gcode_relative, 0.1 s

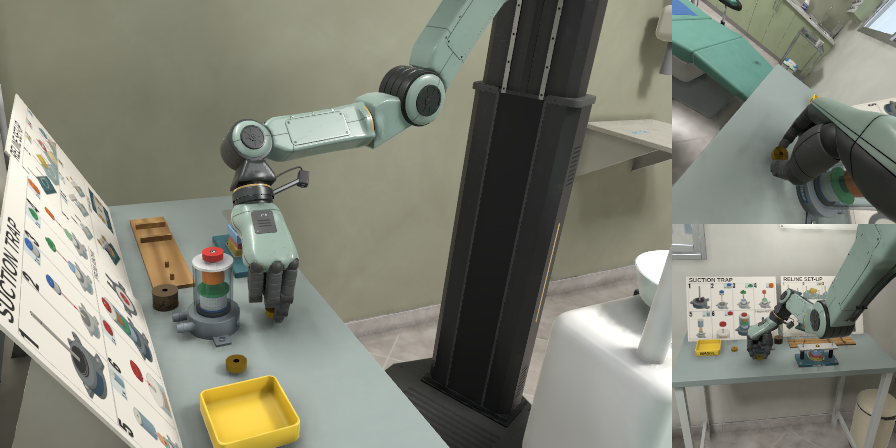R 658 -40 848, 0 0 -100, 46 89 0, 11, tips 20 33 149, 21 76 150, 8 52 85, -13 48 75. Base. Camera 1211 528 1325, -71 -59 -38, -65 75 7

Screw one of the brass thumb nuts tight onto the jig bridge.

G91 G1 X-0.2 Y-0.5 Z15.0 A0.0 B0.0 C-0.3 S0.0
M100 (middle) 0.0 0.2 -1.1
M100 (ring) 0.0 0.0 -1.7
